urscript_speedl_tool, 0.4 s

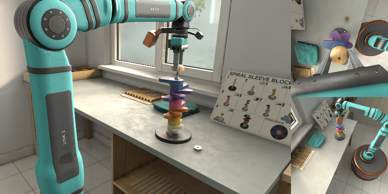R 143 146 969, 0 100 0, -38 0 -92, 54. Base. Camera 467, 1 28 96, 100 -3 0

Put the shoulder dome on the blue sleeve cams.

speedl(in_tool([0.000, 0.000, 0.037, 0.00, 0.00, 0.00]), a=5)
rq_move(144)
set_base([0.000, 0.000, 0.000])
